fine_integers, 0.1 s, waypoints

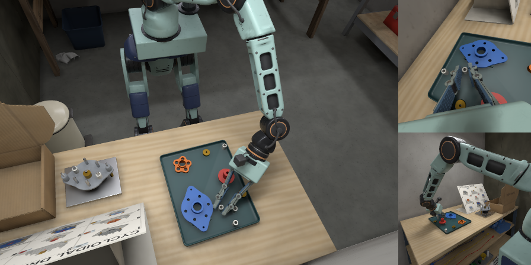R 697 51 30, 43 -56 -70, -79 -61 0, 20. Base. Camera 905 -142 806, -51 21 -83, 27 96 8
69660,5055,3044,23514,-11608,9787,1981,0,0,0

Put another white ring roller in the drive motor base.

69665,5057,3001,23465,-11690,9785,0,16,47,0
